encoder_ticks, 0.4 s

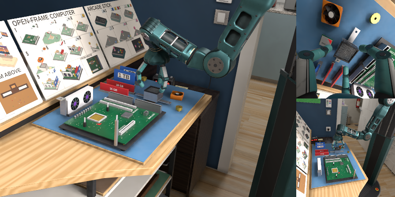R joints 31 13 99 -42 -105 -105, 358 -249 81, 0 0 -100, 50 87 0, 80, tips 0 -48 152, 42 24 153, -42 24 153. Torso joints 776. Base. Camera 478 946 563, -8 -91 -41, -100 5 7
2400,2191,3171,1572,849,856,80,0,-48,152,42,24,153,-42,24,153,776,0,0,2048

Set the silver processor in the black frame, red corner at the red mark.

2401,2181,3118,1582,896,899,80,0,-49,152,42,25,153,-42,25,153,776,0,0,2048
